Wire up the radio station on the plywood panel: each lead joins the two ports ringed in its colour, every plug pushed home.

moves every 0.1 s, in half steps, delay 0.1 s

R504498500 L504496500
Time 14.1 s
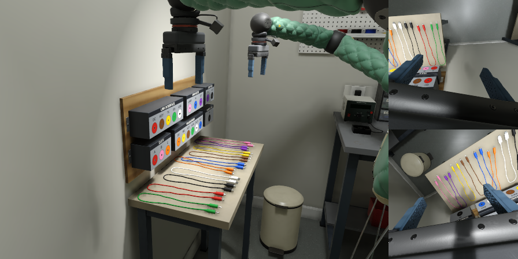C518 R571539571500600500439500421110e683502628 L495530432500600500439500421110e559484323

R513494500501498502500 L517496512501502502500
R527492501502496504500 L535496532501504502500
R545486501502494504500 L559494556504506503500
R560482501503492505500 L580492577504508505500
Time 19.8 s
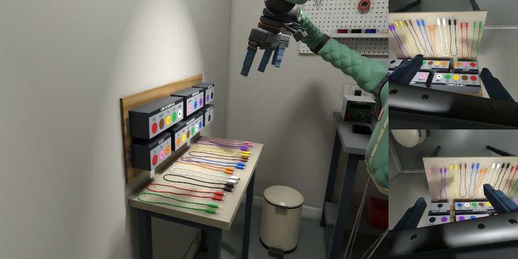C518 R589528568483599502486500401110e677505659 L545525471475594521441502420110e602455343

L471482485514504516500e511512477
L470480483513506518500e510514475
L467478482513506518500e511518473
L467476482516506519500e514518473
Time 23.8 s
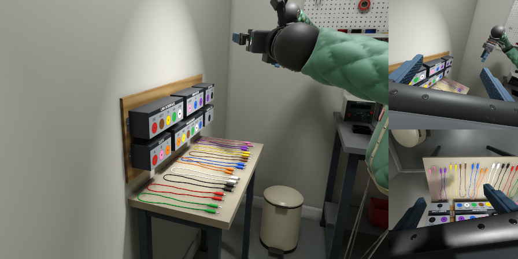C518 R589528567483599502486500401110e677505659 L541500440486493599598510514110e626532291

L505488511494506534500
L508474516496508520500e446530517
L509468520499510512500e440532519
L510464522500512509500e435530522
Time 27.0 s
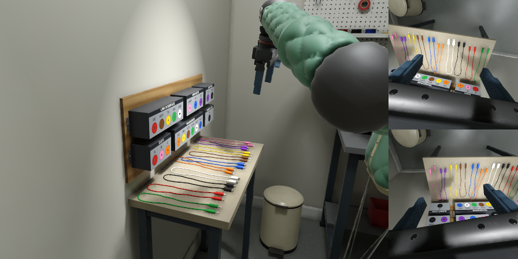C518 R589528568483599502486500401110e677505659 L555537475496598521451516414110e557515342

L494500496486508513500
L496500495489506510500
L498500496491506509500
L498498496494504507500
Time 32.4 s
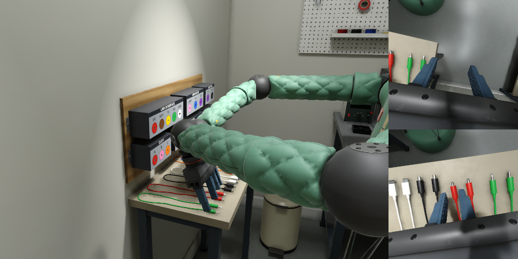C518 R524629478537593490473500404022e580553583 L515616431534593487464500407060e561544331

R504524500
R506518499
R504508500
hold
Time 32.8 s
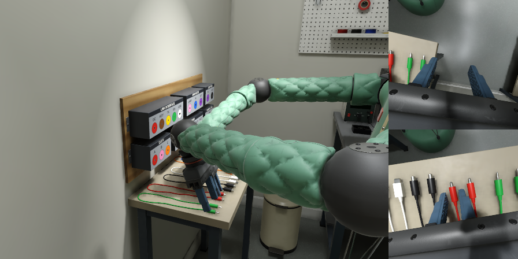C518 R525634478537592490473500404022e580556582 L514616431534593487464500407060e561544331

R503496501501500502478
hold
hold
hold
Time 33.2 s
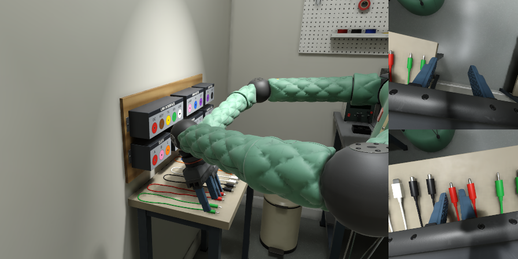C518 R525635477536593490473500404018e580556582 L514616431534593487464500407060e561544331

hold
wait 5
R505468506494502505500e502490508 L504510503497498495500
R509442515487506510500e513476536 L504524509495496489500e476508529
R516442539473508517500e540482585 L512526530495494485500e466506545
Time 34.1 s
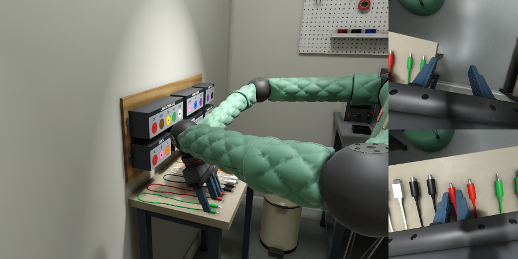C518 R525634477536593490473500404012e581555584 L514616431535593487464500407060e560545332

R526460556460508523500e567514623 L518520551494494483500e458512557
R528472564455508526500e581544630 L522518576492494484500e444516573
R527486558454508524500e586568617 L525518595492494484500e442522587
R517486541465508519500 L523510604496494486500e442516593
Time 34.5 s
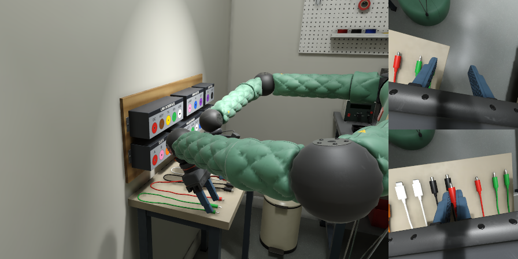C518 R529624488519591463470470410012e594554609 L517623441547587484469500405060e552546342

R509490520477508513500 L523508606497494488500e446514596
R504494503487504506500 L520504594498496492500
R504498500496502502500 L517502574500498496500
L512498545
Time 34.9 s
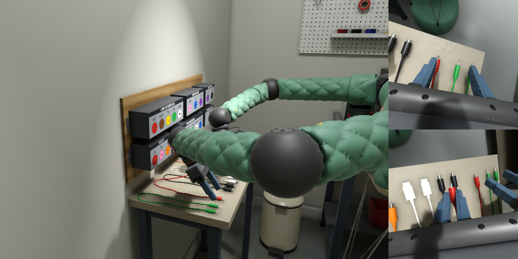C518 R531622494508583445469450419012e605562622 L521625463556581484472500404060e541548359

R503496501 L507498519
hold
L503496501
hold
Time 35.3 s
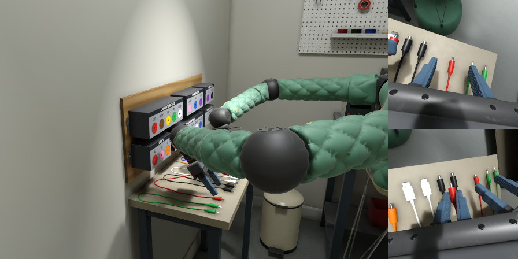C518 R531622494507584446469450419012e605562623 L522625469556581484473501404060e539549364

hold
hold
L504496498
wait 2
L502496499
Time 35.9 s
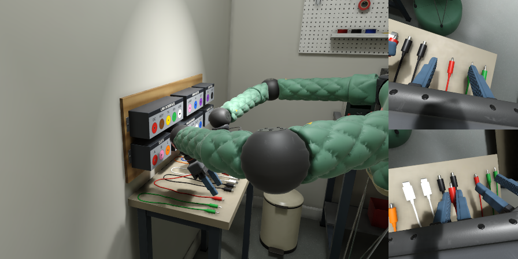C518 R531622494507584446469450419012e605562623 L523625469556581484473501404060e539549364

hold
L503496501500500500462
hold
hold
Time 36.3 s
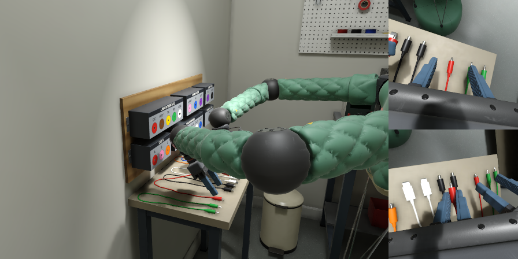C518 R531622494507584446469450419012e605562623 L523625469556581485473501404054e539549364

hold
L503500501
L503510501
L503522501
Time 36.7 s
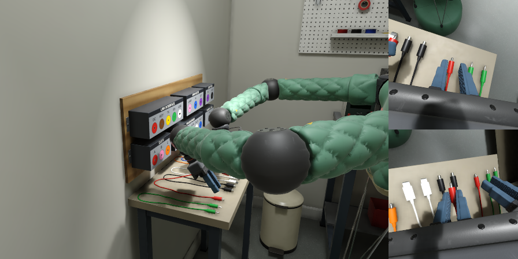C518 R531622494507584446469450419012e605562623 L523625469556581485473501404022e539549364

L503526501498500501500
L501524502
L503522501
L504518500e494510516
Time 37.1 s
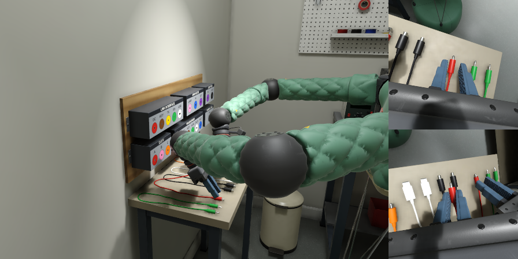C518 R531622494507584446469450419012e605562623 L523631469556581484473500404022e539552365

L504510500
L503500501500500500500
hold
L501496502500500500478
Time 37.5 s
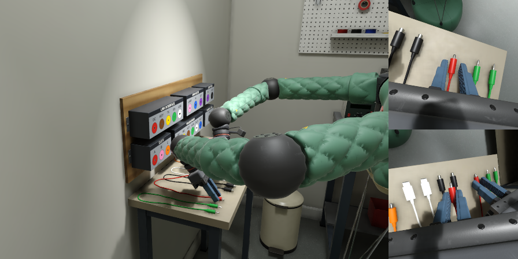C518 R531622494507584446469450419012e605561622 L523634469557581484473500404022e539553365

hold
hold
hold
hold
